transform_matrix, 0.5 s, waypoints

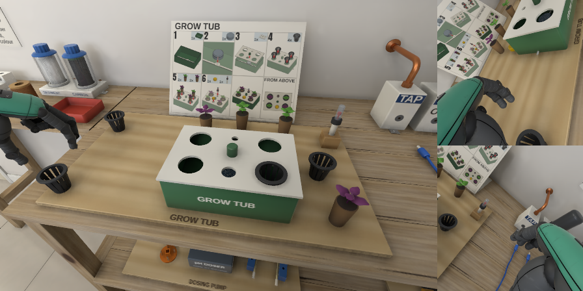R 398 -329 292, 0 0 -100, 100 0 0, 96, tips 15 -12 123, 21 106 124, 4 106 125, -13 107 122, -28 104 102. L 454 373 128, 2 -2 -100, -64 77 -3, 68, tips 15 -5 125, 24 -88 126, 6 -88 126, -10 -40 66, -21 -40 59. Base. Head 6 29. Camera 173 9 390, 77 9 -63, 10 -100 -2
right matrix: 0.002 1.000 0.001 0.398 1.000 -0.002 0.001 -0.329 0.001 0.001 -1.000 0.292; gripper: 0.096; thumb: 0.015 -0.012 0.123; index: 0.021 0.106 0.124; middle: 0.004 0.106 0.125; ring: -0.013 0.107 0.122; little: -0.028 0.104 0.102
left matrix: -0.767 -0.642 0.021 0.454 -0.642 0.767 -0.019 0.373 -0.004 -0.028 -1.000 0.128; gripper: 0.068; thumb: 0.015 -0.005 0.125; index: 0.024 -0.088 0.126; middle: 0.006 -0.088 0.126; ring: -0.010 -0.040 0.066; little: -0.021 -0.040 0.059
base: 0.000 0.000 0.000
head: 0.098 0.500

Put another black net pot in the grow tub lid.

right matrix: 0.002 1.000 0.001 0.398 1.000 -0.002 0.001 -0.329 0.001 0.001 -1.000 0.291
left matrix: -0.767 -0.642 0.019 0.455 -0.642 0.767 -0.015 0.403 -0.005 -0.024 -1.000 0.113; thumb: 0.015 -0.006 0.125
